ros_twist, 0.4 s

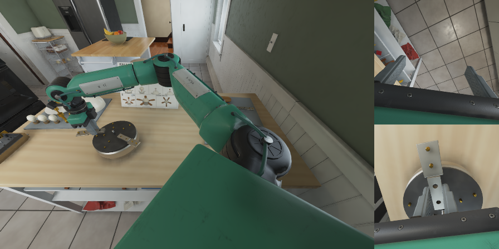R 679 -138 137, 0 0 -100, 71 -70 0, 21. L 480 466 366, 0 0 -100, 0 100 0, 110. Base. Head -55 45. Camera 102 -65 569, 40 -58 -71, -82 -58 0

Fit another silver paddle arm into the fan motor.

right_twist: {linear: {x: 0.002, y: -0.004, z: 0.000}, angular: {x: 0.00, y: 0.00, z: 0.00}}
right_gripper: {position: 0.000}
left_twist: {linear: {x: 0.000, y: 0.000, z: 0.000}, angular: {x: 0.00, y: 0.00, z: 0.00}}
left_gripper: {position: 0.110}
cmd_vel: {linear: {x: 0.000, y: 0.000}, angular: {z: 0.000}}
head: {pan: 0.00, tilt: 0.00}
